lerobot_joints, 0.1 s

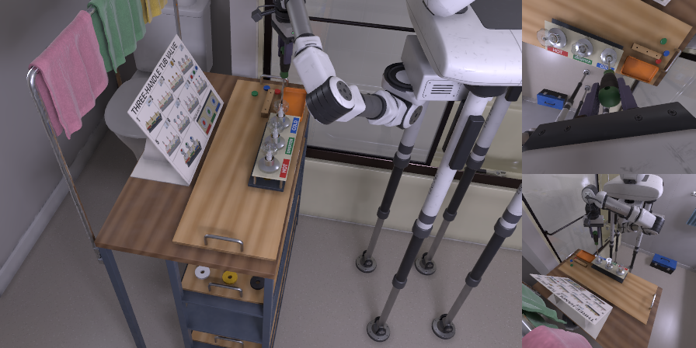R joints -45 116 56 110 53 109 -100, 573 -120 323, 0 0 -100, 35 -94 0, 31. Torso joints 596. Camera 663 1103 1096, -2 -69 -72, -100 1 2
{"j1.pos": -44.8, "j2.pos": 115.6, "j3.pos": 56.1, "j4.pos": 110.0, "j5.pos": 52.5, "j6.pos": 109.0, "j7.pos": -100.2, "grip.pos": 28, "t1.pos": 595.7}

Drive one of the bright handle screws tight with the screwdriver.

{"j1.pos": -42.1, "j2.pos": 111.8, "j3.pos": 54.2, "j4.pos": 110.2, "j5.pos": 54.6, "j6.pos": 112.5, "j7.pos": -74.4, "grip.pos": 24, "t1.pos": 596.5}
